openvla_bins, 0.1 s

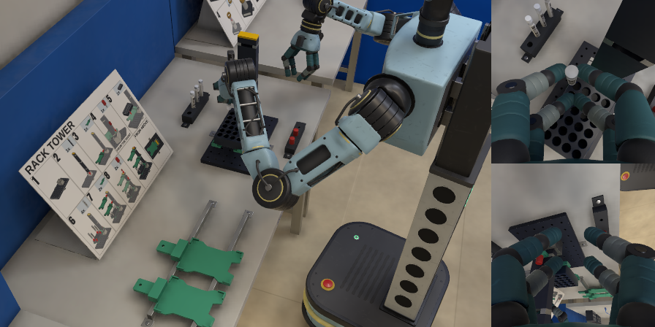R 157 -274 1655, -23 87 43, 80 42 -42, 22, tips 19 -19 131, 19 19 131, -19 20 131, -19 -20 131. L -43 -196 1540, -14 11 98, 98 -12 15, 8, tips 18 10 131, 19 -14 131, -19 -5 131, -19 6 130. Base. Camera 1117, 0 -71 -70

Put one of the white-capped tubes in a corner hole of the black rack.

128 128 128 128 128 128 51 128 128 128 128 128 128 128 128 128 128 128 128 128 128 128 128 128 128 0 128 128 128 128 128 128 128 128 128 128 128 128 128 128 128
